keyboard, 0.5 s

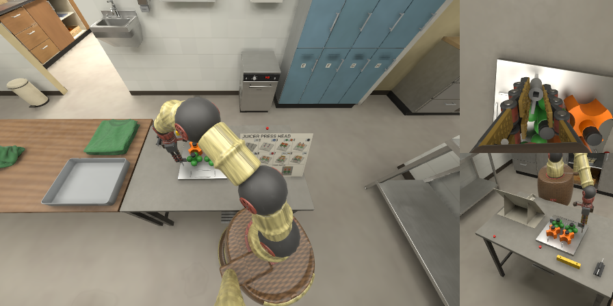R -310 807 495, 1 100 -1, -22 1 98, 19. Base. Camera 1738, 0 84 55, 100 0 0

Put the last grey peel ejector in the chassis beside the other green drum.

> d1 f35 x9
